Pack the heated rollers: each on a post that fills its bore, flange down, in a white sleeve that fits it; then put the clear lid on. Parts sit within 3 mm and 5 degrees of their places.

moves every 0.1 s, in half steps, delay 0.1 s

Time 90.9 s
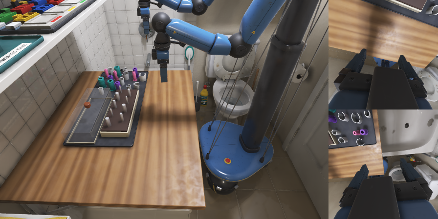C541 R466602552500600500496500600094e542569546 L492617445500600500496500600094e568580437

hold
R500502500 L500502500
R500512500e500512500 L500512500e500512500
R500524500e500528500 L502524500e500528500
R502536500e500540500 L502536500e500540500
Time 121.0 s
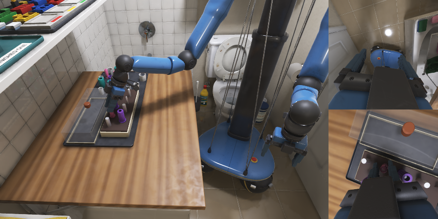C541 R425646422456587477454500589029e521612471 L598658357500600500411500545094e642621419

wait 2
R500464500
R499432506500500500503
R495428532500506500500
R490444563500512500500
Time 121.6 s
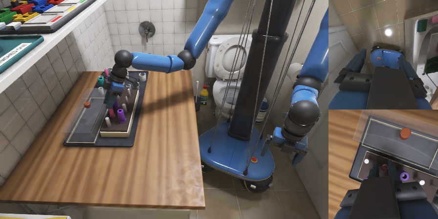C541 R425638422456587477454500589029e519611471 L598658357500600500411500545094e642621419

R484472589500516500500
R482500604500520500500
R481514610500522500500
R481514610500520500500
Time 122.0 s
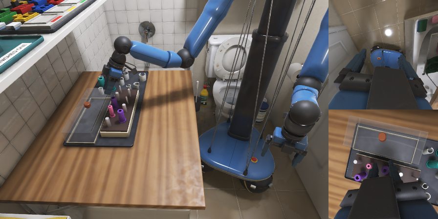C541 R423631440453587482465500594032e519612477 L598658357500600500411500545094e643621419

R481514608500520500500
R481512608500522500500
R483514611500522500500
R483514611502520500500
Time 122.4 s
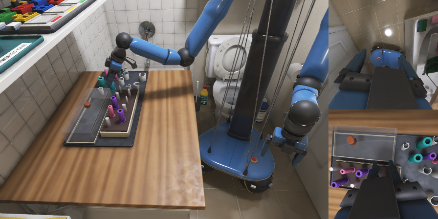C541 R418635464451587490480501598032e520614485 L598658357500600500411500545094e643621419

R481514610502520500500
R481512610500522500500
R481512610500522500500
R481512610500522500500
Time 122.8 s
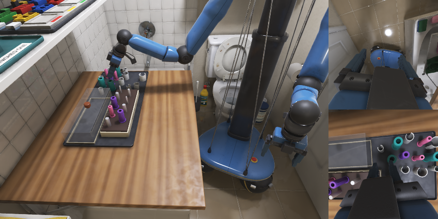C541 R415638489450587498496501600032e519614493 L598658357500600500411500545094e643621419

R483514609502520500500
R484514605502520500500
R487514587500516500500
R490516563500512500500
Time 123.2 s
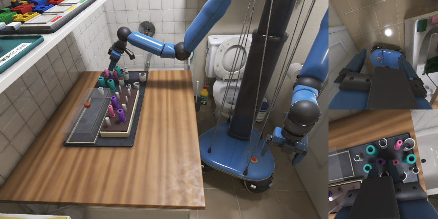C541 R411641513451587506512500599032e516612500 L598658357500600500411500545094e643621419

R497514532
R498508510
R500504500
hold
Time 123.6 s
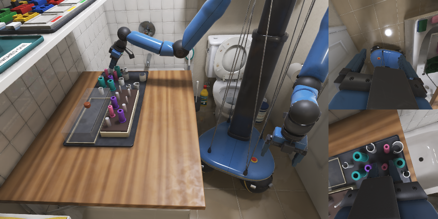C541 R410644522451587508517500599032e515611503 L598658357500600500411500545094e643621419

hold
hold
R500518500500502500500
R500536498
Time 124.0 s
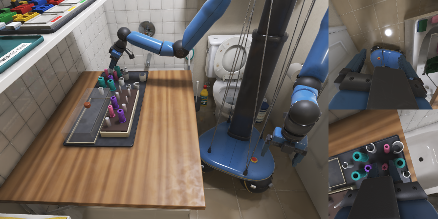C541 R410644522451587508517500599032e515611503 L598658357500600500411500545094e642621419

R500544498
R502544500500500502483
R502534500
R500518500
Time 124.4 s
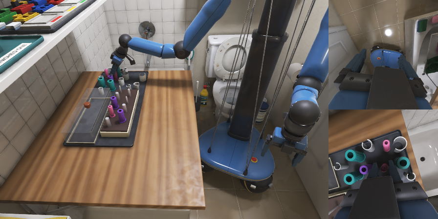C541 R410654522451587509518500598032e517612503 L598658357500600500411500545094e642621419

hold
hold
hold
hold
R502468498
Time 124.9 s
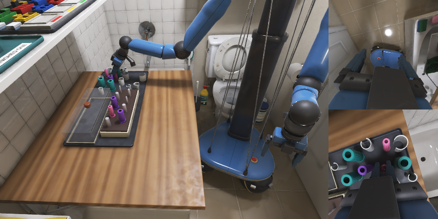C541 R410656522450586509518500598019e517613503 L598658357500600500411500545094e642621419

R503438494500498500500
R507420481500496498500
R514418462500492498500
R522432439500488500500
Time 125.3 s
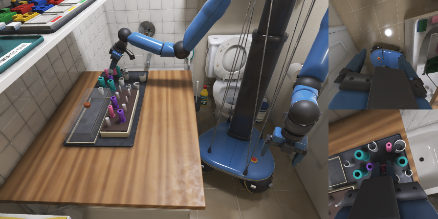C541 R411642519451587508516500599019e516612502 L598658357500600500411500545094e642621419

R529450419500484500500
R532468408500482500500
R533478404500482500500
R535486404500482500500
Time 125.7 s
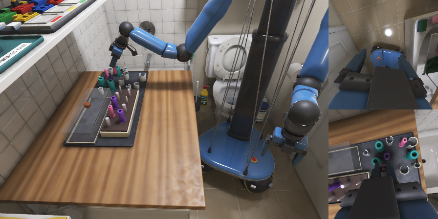C541 R417632500450586502504500600019e519614497 L598658357500600500411500545094e642621419

R535486406498480500500
R535486406498480500500
R532486410500482500500
R525494429500486498500
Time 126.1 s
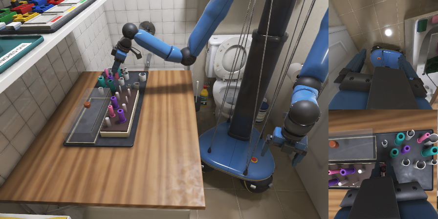C541 R424629479450586495489500599019e523616491 L598658357500600500411500545094e642621419

R518502450500490500500
R510506475
R503508494
hold
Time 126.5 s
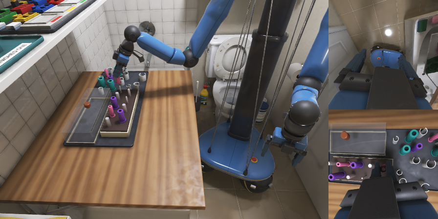C541 R428629470450586492483500599019e526617487 L598658357500600500411500545094e642621419

hold
hold
hold
R500512498
R500526498
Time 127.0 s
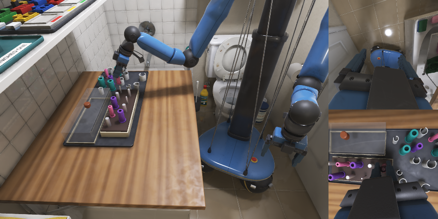C541 R428630470450586492483500599019e526618487 L598658357500600500411500545094e642621419

R500534500
R500534500
R500540500
R502546500
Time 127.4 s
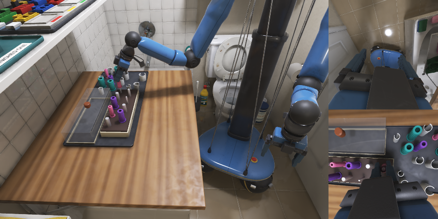C541 R427637470450586492483500599019e528619488 L598658357500600500411500545094e642621419

R502540500
R500526500500500500510
R500514500
R500506500
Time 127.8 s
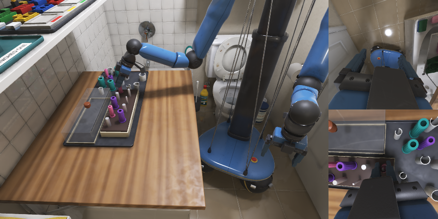C541 R428645470450586492483500599019e531620488 L598658357500600500411500545094e642621419

hold
hold
hold
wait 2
R500470500
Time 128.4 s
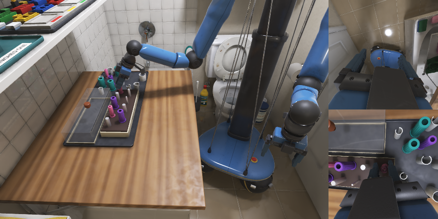C541 R428646470450586492483500599029e531620488 L598658357500600500411500545094e642621419

R497440504500500500519
R485434520500504500500
R470448538500508500500
R453484556500510498500
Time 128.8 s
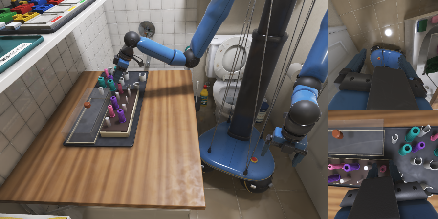C541 R425635473450586493485500599042e527618488 L598658357500600500411500545094e642621419

R443520566500514498500
R440536572500516500500
R445536568500514502500
R458532552500510502500
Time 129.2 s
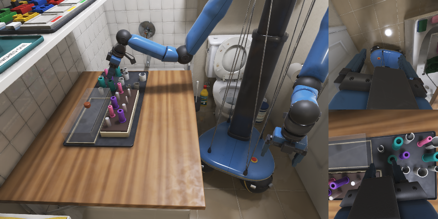C541 R413639488450587498496500600048e519614492 L598658357500600500411500545094e643621419

R475528533500506500500
R488518514500504500500
R497510504
hold
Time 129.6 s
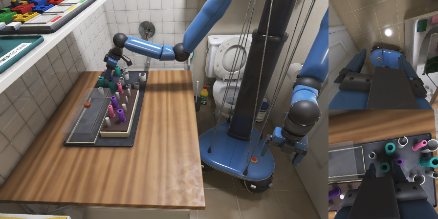C541 R408644494450587500500500600048e515612494 L598658357500600500411500545094e643621419

hold
hold
R500518500
R500536500
R502546500
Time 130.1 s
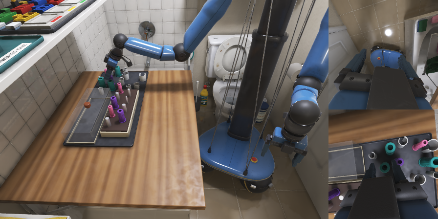C541 R408645494450587500500500600048e515612494 L598658357500600500411500545094e642621419

R502544500500500500483
R500532500
R500516500
hold
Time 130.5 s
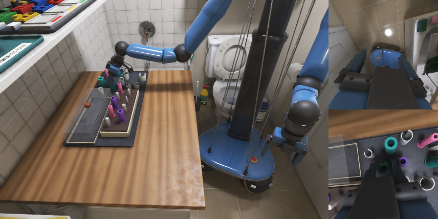C541 R408655494450587500500500600048e517613494 L598658357500600500411500545094e642621419

hold
hold
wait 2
R500468500
R500432498
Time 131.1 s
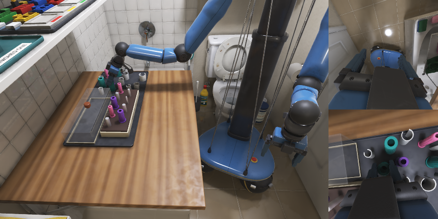C541 R408655494450587500500500600035e517613494 L598658357500600500411500545094e642621419

R502408488500496502500
R506404473500494500500
R510414449500492500500
R514430425500488500500
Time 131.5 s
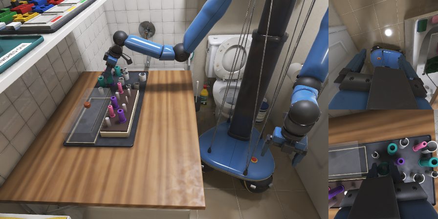C541 R409638491450587499498500600035e515611493 L598658357500600500411500545094e642621419

R518458408500482500500
R520480398500480500500
R520490394500480500500
R520492394500480500500
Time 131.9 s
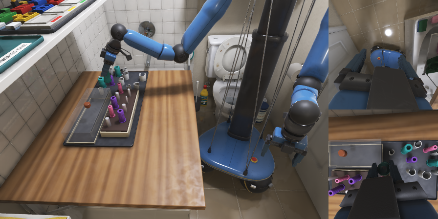C541 R412627471450586493486500599035e513610486 L598658357500600500411500545094e642621419

R520494394500480500500
R520494394498480500500
R521492392498480500500
R522494394500480500500
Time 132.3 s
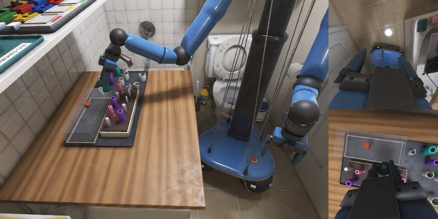C541 R417626448452587485471500596035e514609478 L598658357500600500411500545094e642621419

R522494394500480500500
R522492394500480500500
R522496394500480500500
R522502398498482500500
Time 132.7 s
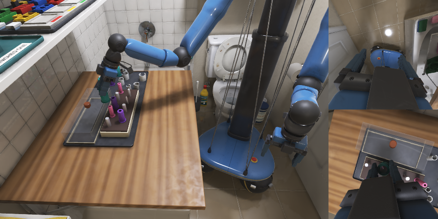C541 R421625424455587479457500590035e513606469 L598658357500600500411500545094e642621419

R516514424498486500500
R510522451500490500500
R505520479
R503512494
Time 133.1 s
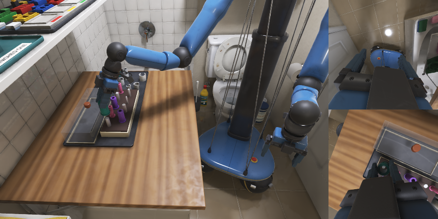C541 R425628406458587474447500585035e513603462 L598658357500600500411500545094e642621419

hold
hold
R500498502
hold
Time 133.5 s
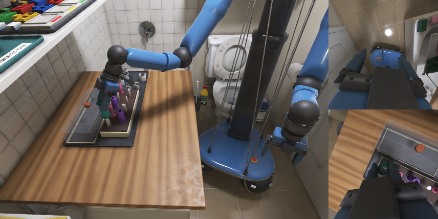C541 R425629406458587474447500585035e514604462 L598658357500600500411500545094e642621419

hold
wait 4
R500512500
R500526500
R502534502
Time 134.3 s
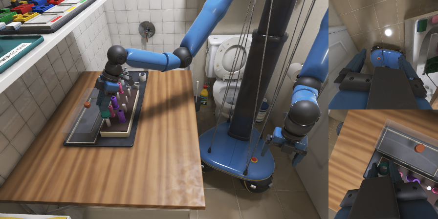C541 R425630406458587474447500585035e514604462 L598658357500600500411500545094e642621419

R502536502
R500540500
R500546500
R500538500
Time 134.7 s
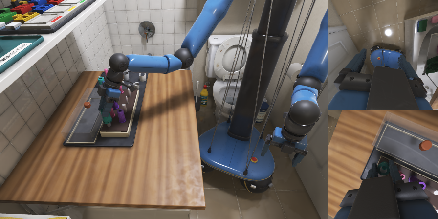C541 R425639406458587473447500585035e516605463 L598658357500600500411500545094e643621419

R500526500500500500510
R500514502
R500506502
hold
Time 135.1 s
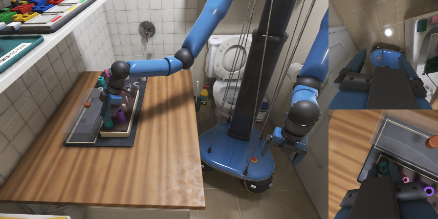C541 R425645406458587474447500585035e516606463 L598658357500600500411500545094e643621419

hold
hold
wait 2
R502466500
R502432502500500500495
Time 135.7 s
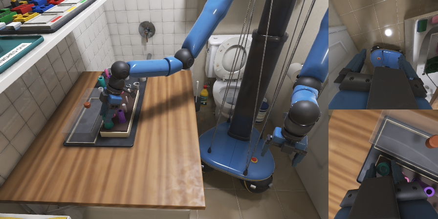C541 R425646406458587474447500585045e516606464 L598658357500600500411500545094e642621419

R498414514500502500500
R493418531500506500500
R486452563500512500500
R480490592500516500500
